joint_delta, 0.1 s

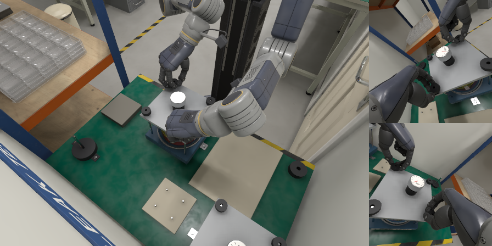R joints -37 6 -19 105 -39 -97 70, 376 -3 163, 8 0 -100, 93 -37 8, 6, tips 20 36 123, 22 52 123, 7 63 126, -10 43 56, -22 42 50. L joints 9 32 -5 72 44 -96 -78, 520 126 161, 3 -7 -100, -15 99 -7, 8, tips 10 -34 123, 24 -64 126, 6 -50 122, -10 -43 56, -22 -42 51. Torso joints 718. Base. Camera 761 305 691, -44 -32 -84, -56 83 -2

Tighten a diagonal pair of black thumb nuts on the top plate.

R500500500500501499499494t496513495i499497499m499485494r500500499l500500500 L500500501499500500500492t510486496i497519493m500503498r500500500l500500500 B500500500
